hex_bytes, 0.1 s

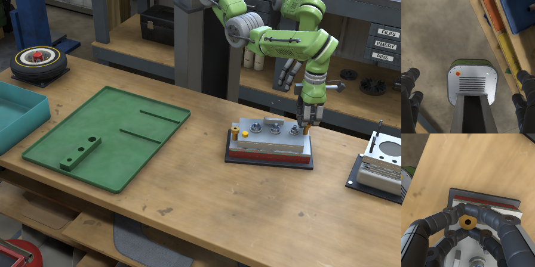R 333 894 1266, 0 100 1, 10 1 -100, 0, tips 19 -8 145, 18 1 143, -18 6 145, -18 -6 145. L 366 930 1579, 0 100 0, -84 0 -54, 126, tips 18 74 147, 18 -74 147, -18 -74 147, -18 74 147. Base. Camera 984, 1 60 80, 100 -2 0

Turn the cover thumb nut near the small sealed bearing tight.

800800800800800800DF88008008008008127FE80080F8008007F0800800800800800800800000800800800800800800800800800800800800800800800
